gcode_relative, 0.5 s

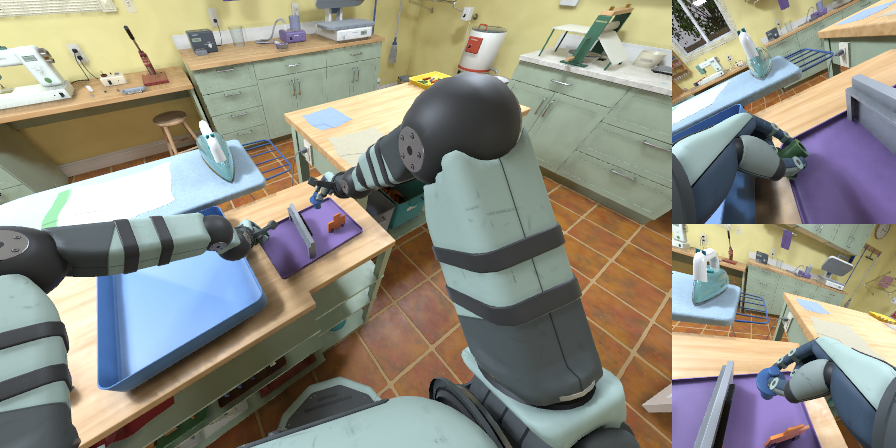R 622 -88 960, 20 48 -85, 96 -27 7, 1, tips 14 31 104, 19 53 108, 5 36 63, -8 33 56. L 599 101 858, 26 -36 -90, -88 -46 -7, 10, tips 17 -23 105, 19 -55 107, 5 -37 63, -8 -34 55. Base. Head -14 49. Camera 131 -18 1405, 63 -16 -76, -24 -97 0

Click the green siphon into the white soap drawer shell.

T1 G91 G1 X0.0 Y0.3 Z0.1 A0.0 B0.0 C0.0 S0.0
T2 G91 G1 X-0.3 Y-3.8 Z11.9 A2.1 B0.6 C-1.5 S0.0
T2 M100 (thumb) -0.6 -3.0 -1.0
